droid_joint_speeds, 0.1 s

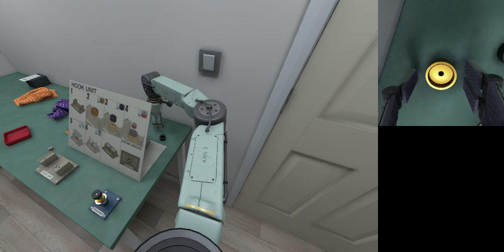R joints 27 97 -96 63 -81 88 134, 875 43 808, 0 0 -100, -99 17 0, 64. Torso joints 599. Base. Head -10 42. Camera 239 -14 1335, 74 -13 -66, -17 -99 0

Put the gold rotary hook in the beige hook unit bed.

[-0.02, 0.00, 0.00, -0.02, 0.00, 0.00, 0.00, 0.70, 0.000, 0.000, 0.000, 0.00, 0.00, 0.00]
